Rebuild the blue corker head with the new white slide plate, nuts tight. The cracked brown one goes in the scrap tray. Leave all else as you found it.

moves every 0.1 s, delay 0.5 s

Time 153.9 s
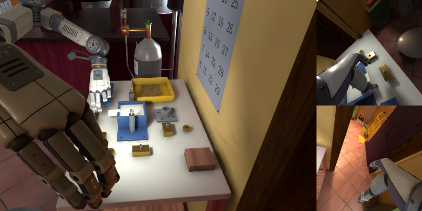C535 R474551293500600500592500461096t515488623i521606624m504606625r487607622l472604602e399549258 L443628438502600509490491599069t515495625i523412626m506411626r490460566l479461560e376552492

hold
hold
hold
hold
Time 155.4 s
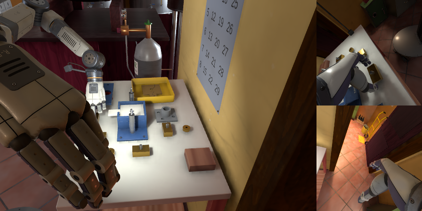C535 R475551293500600500592500461096t515488623i521606624m504606625r487607622l472604602e399549258 L439641438499599513491487599069t515495625i523412626m506411626r490460566l479461560e379551491

hold
Lt501488499i500507500m500507499r500500499l500500499
Lt502474496i499515499m500515497r500500497l500500497
Lt503462491i499520498m500521495
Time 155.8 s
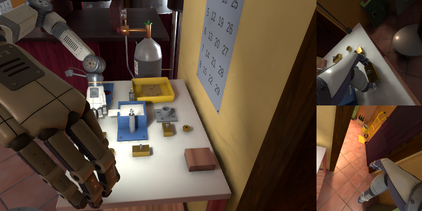C535 R475551293500600500592500461096t515488623i521606624m504606625r487607622l472604602e399549258 L439646438499599513491487599061t515490625i523415626m506415626r490460566l479461560e381552491

Lr500500497l501500497
Lt503461489i499520497m500521494r500500497l501499497
hold
Lr500500497l500500498
L500499500m499521495r500500497l500500498
L500494500
L500487500
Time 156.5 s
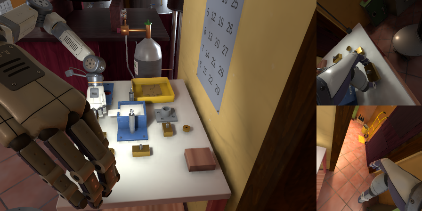C535 R475551293500600500592500461096t515488623i521606624m504606625r487607622l472604602e399549258 L439646438499599513491487599056t515487625i523417626m506417625r490460563l479461557e381552491

L500475499r499499498l500499498
L500463499
L506454500e484498501
L518452502e495504501
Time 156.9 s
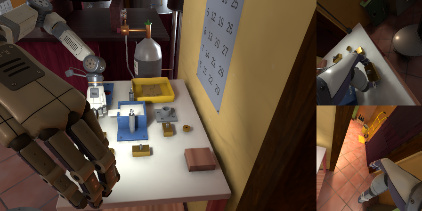C535 R475551293500600500592500461096t515488623i521606624m504606625r487607622l472604602e399549258 L439646438499599513491487599056t515487624i524417625m507417625r491460560l479461554e381552491

L531458504r500498499l500499499
L543465506
L548471506
L551473506
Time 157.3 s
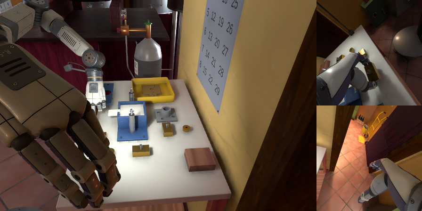C535 R475551293500600500592500461096t515488623i521606624m504606625r487607622l472604602e399549258 L439638438499599513491487599056t516487624i524417626m506417625r490459557l479460552e377551491

L546481505
L541495505500500500500
L529510504
L515519502
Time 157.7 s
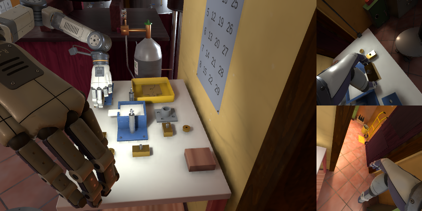C535 R475551293500600500592500461096t515488623i521606624m504606625r487607622l472604602e399549257 L449622439499599513491487599056t516487624i524417625m506417625r490458556l478459551e379553492

L504520500
L498516500500499500500
L498509500
hold
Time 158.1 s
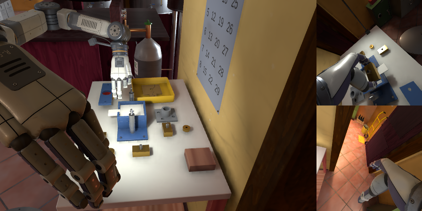C535 R475551293500600500592500461096t515488623i521606624m504606625r487607622l472604602e399549257 L467615442499599512491488599056t516487624i524417625m506417625r490458556l478458551e394556490

L500500500
L500499499
hold
hold
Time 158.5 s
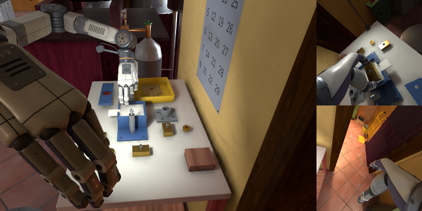C535 R475551293500600500592500461096t515488623i521606624m504606625r487607622l472604602e399549257 L471623443498599512491488599056t516487624i524417625m506417625r490458556l478458551e398558488

hold
hold
L501501499500500501500
L502504498
L502507498500500502500
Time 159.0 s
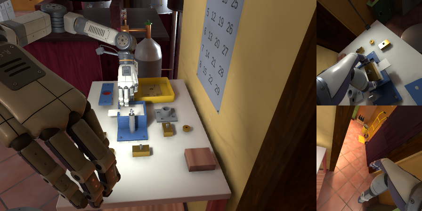C535 R475551293500600500592500461096t515488623i521606624m504606625r487607622l472604602e399549257 L471624443498599512490488599056t516487624i524417625m506417625r490458556l478458551e398558488

L501508499
L500507500
L499507500
L499506500
L499507500
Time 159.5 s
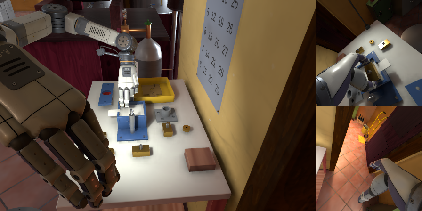C535 R475551293500600500592500461096t515488623i521606624m504606625r487607622l472604602e399549257 L471625442497599512490488599056t516487624i524417625m506417625r490458556l478458551e399558488

L499506500
L499506501
L499504501
L499504501t502470494i499515499m500516497
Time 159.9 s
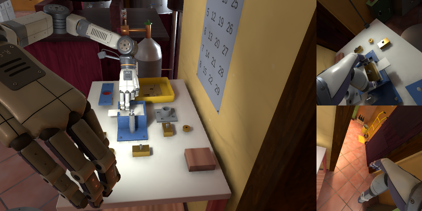C535 R475551293500600500592500461096t515488623i521606624m504606625r487607622l472604602e399549257 L471629442496599512490488599056t516487624i524417625m506417625r490458556l478458551e400558488

Lt500490499i500505500m500506499
L499502500t500501500i500499500m500499500
L499502500499501500500t500503500i500497500m500497500
Lt501505500i500495500m500495500
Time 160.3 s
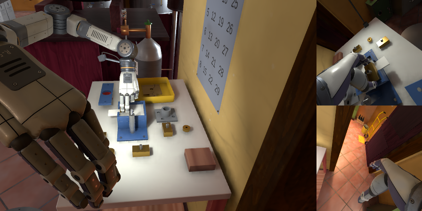C535 R475551293500600500592500461096t515488623i521606624m504606625r487607622l472604602e399549257 L471632443496599512490488599056t516487624i524417625m506417625r490458556l478458551e401559488

Lt501510500i500491500m500491500r500500503l500501504
Li500495500m500495500r500501504l500501503
Li500501500m500501500r500500505l501502506
L501495500t499501500r500500504l500500503
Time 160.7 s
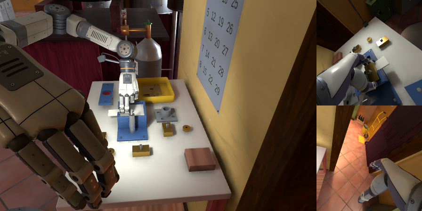C535 R475551293500600500592500461096t515488623i521606624m504606625r487607622l472604602e399549257 L471632443497599513490487599059t515489624i524415626m507415626r490458556l478458551e401559487

L501486500t499497500r500500504l500500503
L500476500r500500502l500500502
L499470500t500497500r500500502
L497467496t500490500i500510500m500512500r500502503l501501502
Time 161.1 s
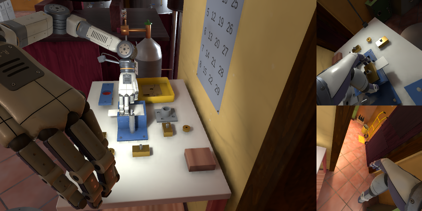C535 R475551293500600500592500461096t515488623i521606624m504606625r487607622l472604602e399549257 L470632443497599512491488599076t516498625i524408626m507408626r490458559l478459554e401559488

L493465489t500489500l501501502
L486475478501500500500t500489500i500510500m500511500
L478493467t500497500
L472511459502501499500t500497500i500504500e496502502
